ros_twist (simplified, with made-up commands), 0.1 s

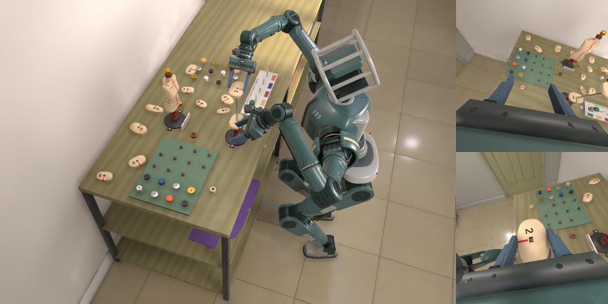R 451 -61 320, 19 71 -68, 97 -26 -1, 58. L 433 257 398, 72 -13 -68, -17 -99 0, 70. Base. Camera 383 1298 1585, 5 -62 -78, -100 -8 0

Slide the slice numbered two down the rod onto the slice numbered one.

right_twist: {linear: {x: 0.001, y: 0.000, z: -0.026}, angular: {x: 0.00, y: 0.00, z: 0.00}}
right_gripper: {position: 0.049}
left_twist: {linear: {x: 0.000, y: 0.000, z: 0.000}, angular: {x: 0.00, y: 0.00, z: 0.00}}
left_gripper: {position: 0.070}
cmd_vel: {linear: {x: 0.000, y: 0.000}, angular: {z: 0.00}}
